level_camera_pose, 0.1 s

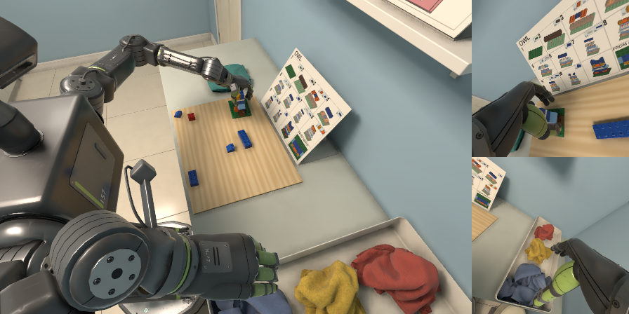R -21 406 86, 0 100 0, 99 0 16, 96, tips 15 -12 123, 21 106 124, 4 106 125, -13 107 122, -28 104 102. L 8 667 798, 7 100 5, -79 9 -60, 46, tips 15 -16 125, 24 -77 126, 6 -77 125, -10 -40 66, -21 -39 60. Base. Camera 820, -2 80 60, 100 3 0
R495601271500600500599500516096t500500500i500500500m500500500r500500500l500500500 L502667450507600505421509440046t500500500i500500500m500500500r500500500l500500500 B500500500

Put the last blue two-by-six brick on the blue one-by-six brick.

L503673438505600503415506447045t501499500i500503499m500502500r500500499
